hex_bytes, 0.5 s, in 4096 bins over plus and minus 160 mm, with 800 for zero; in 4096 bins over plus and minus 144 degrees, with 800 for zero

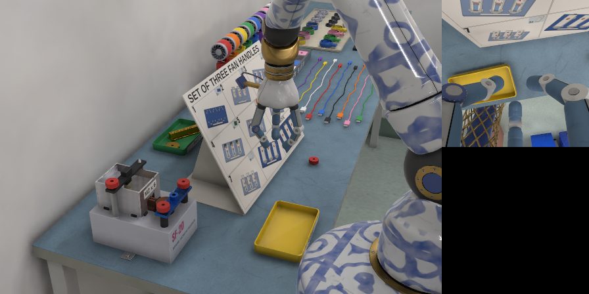R 121 549 1016, 1 100 1, 90 -2 43, 33, tips 0 -24 146, 21 12 146, -21 12 147. Base. Camera 714, 0 49 87, 100 0 0

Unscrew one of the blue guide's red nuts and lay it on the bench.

7021FC7EA800805A7FC4A800800800800800800800800800800800800
